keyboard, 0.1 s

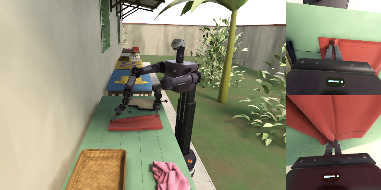R -245 789 1449, -53 82 -21, 6 -21 -98, 7. L 162 796 1589, 0 100 0, 6 0 -100, 7. Base. Camera 1625, 1 35 94, 100 -3 0

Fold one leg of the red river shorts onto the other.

R> r1 z31 L> r1 z31
